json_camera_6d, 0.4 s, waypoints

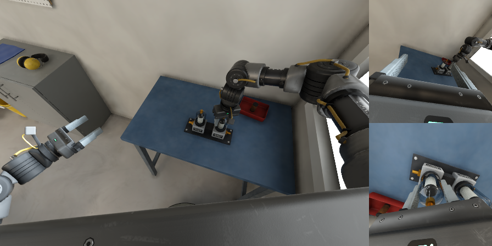R 187 -2 776, 0 56 83, -98 16 -11, 52. L -340 7 564, 63 -60 49, 76 36 -54, 110. Camera 755, 0 -56 -83
{"right": {"position": [0.187, -0.002, 0.776], "rotation": [0.193, 0.815, -0.546, -0.981, 0.162, -0.106], "gripper": 0.052}, "left": {"position": [-0.340, 0.007, 0.564], "rotation": [-0.147, -0.711, -0.688, 0.763, 0.361, -0.537], "gripper": 0.110}}

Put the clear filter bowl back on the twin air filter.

{"right": {"position": [0.188, -0.002, 0.778], "rotation": [0.248, 0.805, -0.539, -0.969, 0.207, -0.136], "gripper": 0.063}, "left": {"position": [-0.339, 0.007, 0.564], "rotation": [-0.147, -0.711, -0.687, 0.762, 0.362, -0.537], "gripper": 0.110}}
